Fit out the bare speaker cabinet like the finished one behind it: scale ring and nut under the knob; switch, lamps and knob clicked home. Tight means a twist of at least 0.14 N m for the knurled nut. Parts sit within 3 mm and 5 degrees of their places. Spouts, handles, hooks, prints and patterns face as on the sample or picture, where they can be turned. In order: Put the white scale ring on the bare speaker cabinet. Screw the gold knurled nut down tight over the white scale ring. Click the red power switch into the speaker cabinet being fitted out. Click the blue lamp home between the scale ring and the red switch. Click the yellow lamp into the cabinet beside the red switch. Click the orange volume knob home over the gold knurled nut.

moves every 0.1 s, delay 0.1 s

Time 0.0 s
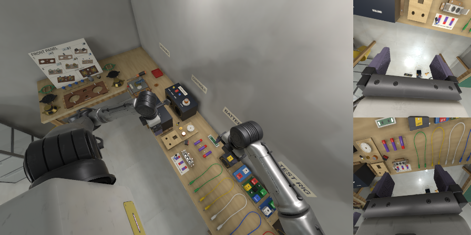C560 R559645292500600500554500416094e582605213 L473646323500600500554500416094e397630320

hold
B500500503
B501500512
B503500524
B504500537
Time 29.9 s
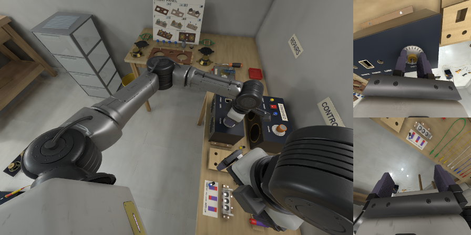C560 R536580252500600500554500416094e594546196 L563630320499600500441500419027e487585348

L500500500501439500500
L500499500501439500500
L500500499500439500500
L500501499500439499500e498505500
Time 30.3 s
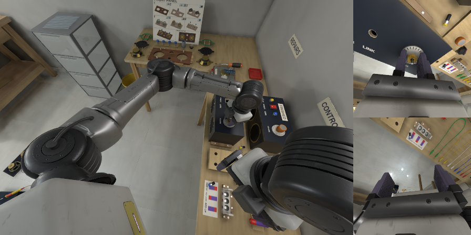C560 R536580252500600500554500416094e594547196 L563630321499600501525501403027e487588348

L500501500500440499500
L500500500500442500500
L500500500500446500500
L500500500500460500500
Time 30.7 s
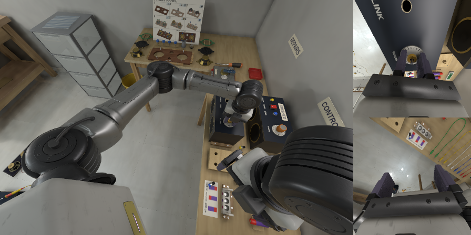C560 R536580252500600500554500416094e594546196 L563630320500600500594500466027e486590348

L499500500500480500500
hold
hold
hold
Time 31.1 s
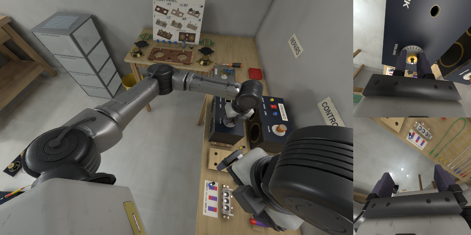C560 R536580252500600500554500416094e594546196 L563630320500600500600500501027e486591347

L501500500500500500474
hold
hold
hold
hold
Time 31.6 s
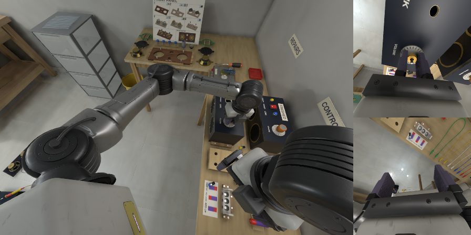C560 R536580252500600500554500416094e594546196 L563630320500600500600500501020e486591347

L500500500
L500500500500507500500
L500500500500518500500e501494501
L500500500500534500500
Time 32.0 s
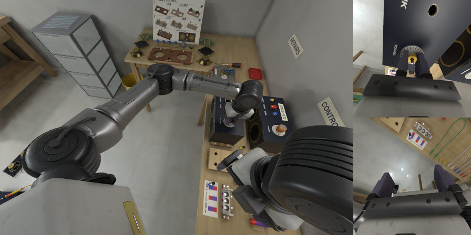C560 R536580252500600500554500416094e594546196 L563630320500600500600500495020e486591347

L500500500500548500500
L500500500500557500500
L500500500500561500500
L500500500500562500500e500491502
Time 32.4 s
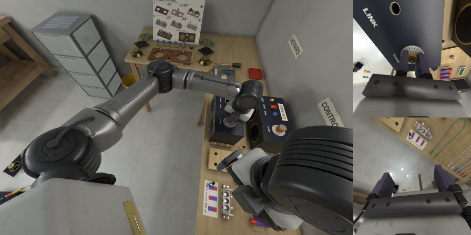C560 R536580252500600500554500416094e594547196 L563630320500600500580500440020e486589348

L500500500500561500500
L500500500500561501500
L500500500500561501500
L500500500500562500500
